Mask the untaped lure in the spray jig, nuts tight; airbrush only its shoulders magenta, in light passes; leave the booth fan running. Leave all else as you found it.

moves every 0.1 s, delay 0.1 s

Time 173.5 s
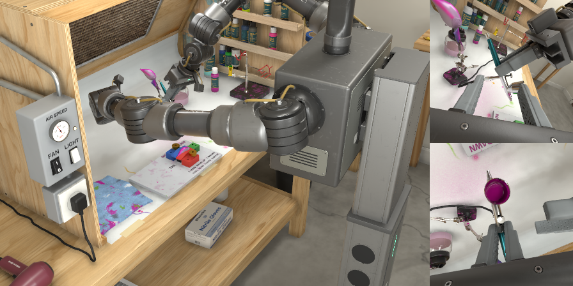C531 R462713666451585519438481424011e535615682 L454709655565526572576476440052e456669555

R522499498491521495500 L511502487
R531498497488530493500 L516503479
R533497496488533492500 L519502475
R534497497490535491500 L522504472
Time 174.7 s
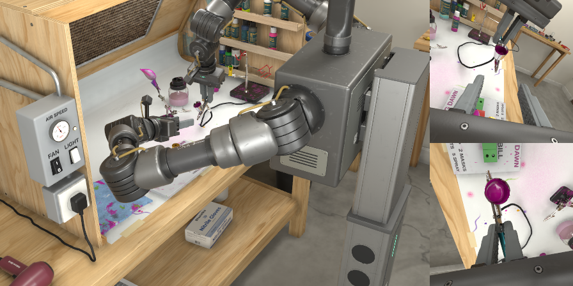C531 R496711659505597523412494547011e533612678 L479714629564524573577481439052e450684516

R526503478498538496500e498498496 L532502486518498511500
R524503475498539497500e498503499 L534502488518498511500
R522505472498539496500 L534503489518497511500
R520506471500539495500 L533503491517497511500
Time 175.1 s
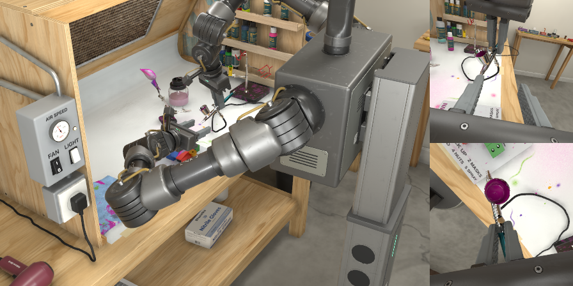C531 R506713650520597513448499585011e531613676 L493715623559514580579508440052e454693505

R519506470501539493500 L531503492516496510500
R519505469503538492500e493511498 L527502492514496509500
R519505469503537492500e494507496 L522502493511497507500
R515504474504530493500e495506497 L515501496507498505500
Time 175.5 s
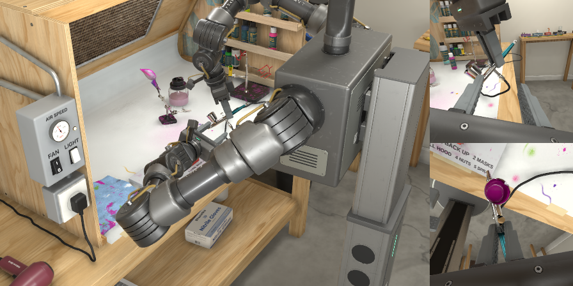C531 R514715638533594501498500600011e529619677 L504716620553504585580531448052e460702499

R511503482503522494500e497509500 L510501498504499504500
R505502491501512497500e499506501 L505500499502499502500
hold
hold
